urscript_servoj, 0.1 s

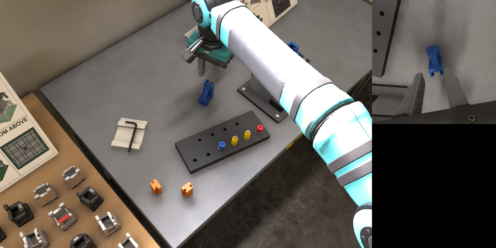R joints 27 15 80 0 85 58, 738 -337 120, 0 0 -100, 99 10 0, 29. Camera 428 200 823, 32 -44 -84, -81 -59 0
servoj([0.4633, 0.2700, 1.3884, 0.0043, 1.4773, 1.0038])
rq_move(187)

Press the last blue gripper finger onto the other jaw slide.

servoj([0.4639, 0.2739, 1.4188, 0.0048, 1.4444, 1.0117])
rq_move(161)
